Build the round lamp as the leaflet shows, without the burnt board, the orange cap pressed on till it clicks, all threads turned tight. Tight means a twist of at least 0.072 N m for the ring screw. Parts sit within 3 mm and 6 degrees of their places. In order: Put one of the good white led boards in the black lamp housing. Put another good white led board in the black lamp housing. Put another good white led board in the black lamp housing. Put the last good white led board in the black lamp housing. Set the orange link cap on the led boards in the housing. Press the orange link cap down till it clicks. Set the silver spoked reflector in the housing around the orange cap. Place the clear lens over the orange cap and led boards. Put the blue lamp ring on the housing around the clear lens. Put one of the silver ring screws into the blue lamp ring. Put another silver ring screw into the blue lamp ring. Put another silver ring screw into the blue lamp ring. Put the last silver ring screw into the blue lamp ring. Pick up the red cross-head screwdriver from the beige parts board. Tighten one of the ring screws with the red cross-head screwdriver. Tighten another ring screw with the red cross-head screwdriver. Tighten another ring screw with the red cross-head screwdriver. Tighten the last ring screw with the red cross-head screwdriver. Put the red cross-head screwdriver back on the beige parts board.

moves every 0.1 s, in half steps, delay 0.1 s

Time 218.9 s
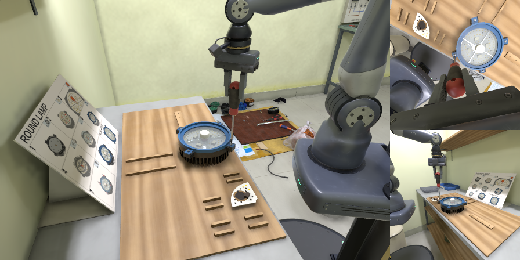C532 R527578419500600500405500531031e607492409

R498498501498388501500
R497500499500388500500
R499500498501388502500
R499500498501388502500
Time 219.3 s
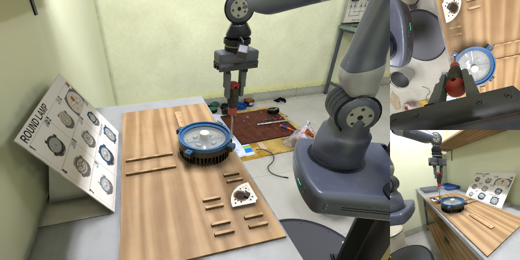C532 R526578419500600500414500449031e606492409

R500498500500386500500
R500498500500388500500
R501500497500386500500
R501500497501386502500
